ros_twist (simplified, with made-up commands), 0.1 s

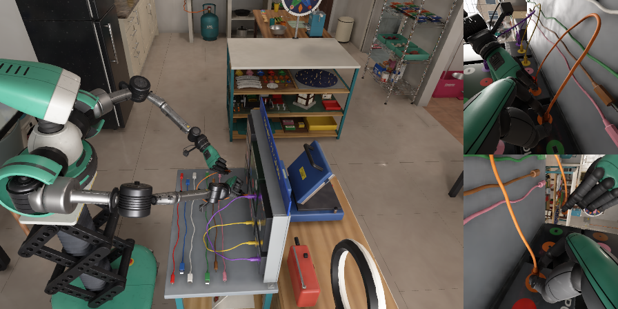R 685 69 847, 77 10 -63, -14 99 -3, 0, tips 18 36 123, 16 58 126, 7 45 63, -10 43 56, -22 42 51. L 616 206 867, 77 1 -64, -1 100 -1, 2, tips 15 -34 124, 16 -58 126, 7 -45 63, -10 -43 56, -22 -42 51. Base. Camera 568 -888 1840, 5 78 -62, 100 -5 2

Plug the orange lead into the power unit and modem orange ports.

right_twist: {linear: {x: 0.008, y: -0.009, z: -0.002}, angular: {x: -0.01, y: 0.00, z: 0.04}}
right_gripper: {position: 0.000}
right_thumb: {thumb_x: 0.010, thumb_y: 0.005, thumb_z: -0.005}
right_index: {index_x: 0.000, index_y: 0.000, index_z: 0.000}
right_middle: {middle_x: 0.000, middle_y: 0.000, middle_z: 0.000}
right_ring: {ring_x: 0.000, ring_y: 0.000, ring_z: 0.000}
right_little: {little_x: 0.000, little_y: 0.000, little_z: 0.000}
left_twist: {linear: {x: 0.000, y: 0.000, z: 0.000}, angular: {x: 0.00, y: 0.00, z: 0.00}}
left_gripper: {position: 0.000}
left_thumb: {thumb_x: 0.000, thumb_y: 0.000, thumb_z: 0.000}
left_index: {index_x: 0.000, index_y: 0.000, index_z: 0.000}
left_middle: {middle_x: 0.000, middle_y: 0.000, middle_z: 0.000}
left_ring: {ring_x: 0.000, ring_y: 0.000, ring_z: 0.000}
left_little: {little_x: 0.000, little_y: 0.000, little_z: 0.000}
cmd_vel: {linear: {x: 0.000, y: 0.000}, angular: {z: 0.00}}
